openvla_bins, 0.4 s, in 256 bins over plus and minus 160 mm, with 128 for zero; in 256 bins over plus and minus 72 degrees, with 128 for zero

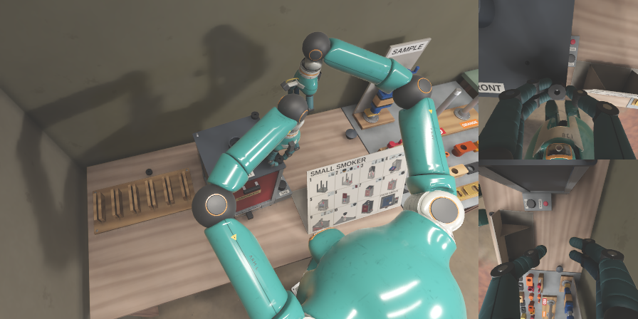R 200 -180 947, -1 50 86, -41 -79 45, 35, tips 0 -27 145, 12 25 147, -12 25 147. L 127 -4 884, -1 51 86, 93 -32 19, 19, tips 0 19 145, 12 -17 146, -12 -18 146. Base. Camera 1109, 1 -51 -86

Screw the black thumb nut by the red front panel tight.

128 128 128 128 128 128 71 128 128 128 128 128 128 128 128 128 128 129 128 127 167 195 7 128 128 128 128 128 128 128 128 128 128 128 128
